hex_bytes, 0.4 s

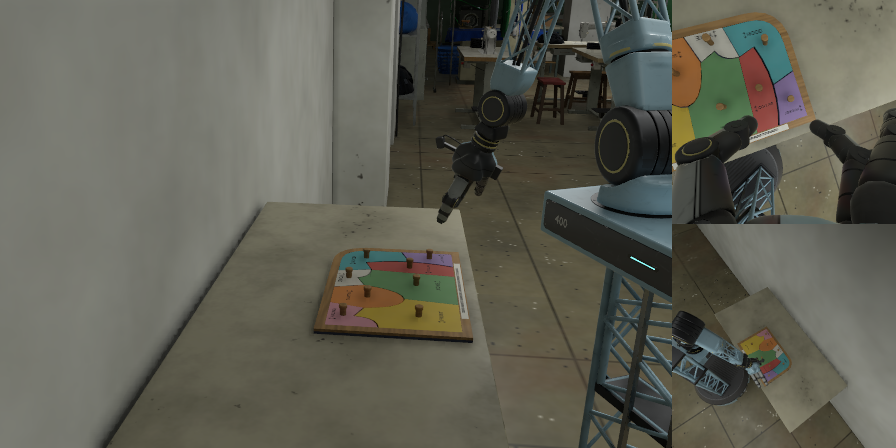R 282 513 1572, -31 92 25, 46 -9 88, 71, tips 0 -48 176, 30 125 157, 0 46 178, -30 125 157. Camera 681, 0 34 94, 100 -1 0

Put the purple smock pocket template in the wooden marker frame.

done
